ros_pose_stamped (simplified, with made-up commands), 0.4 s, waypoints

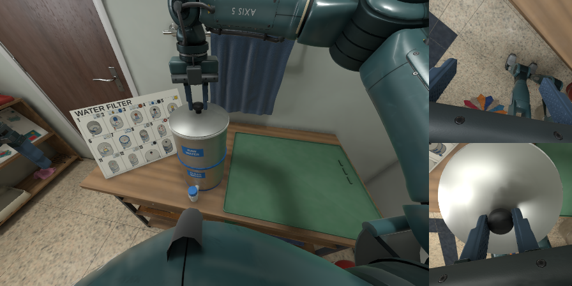R 489 -17 346, 1 0 -100, -6 -100 0, 31. L 350 398 304, 1 0 -100, 18 -98 0, 110. Base. Head -8 45. Camera 110 -11 563, 70 -10 -70, -14 -99 0
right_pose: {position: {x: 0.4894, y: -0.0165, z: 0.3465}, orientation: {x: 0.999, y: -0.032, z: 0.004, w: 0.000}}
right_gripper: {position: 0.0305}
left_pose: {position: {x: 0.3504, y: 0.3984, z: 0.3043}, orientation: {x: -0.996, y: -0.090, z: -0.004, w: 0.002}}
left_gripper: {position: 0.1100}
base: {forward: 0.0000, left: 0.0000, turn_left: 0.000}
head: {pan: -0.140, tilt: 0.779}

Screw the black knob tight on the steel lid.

right_pose: {position: {x: 0.4894, y: -0.0157, z: 0.3454}, orientation: {x: 0.887, y: -0.462, z: 0.003, w: -0.007}}
right_gripper: {position: 0.0005}
left_pose: {position: {x: 0.3506, y: 0.3983, z: 0.3042}, orientation: {x: -0.996, y: -0.090, z: -0.004, w: 0.002}}
head: {pan: -0.139, tilt: 0.780}
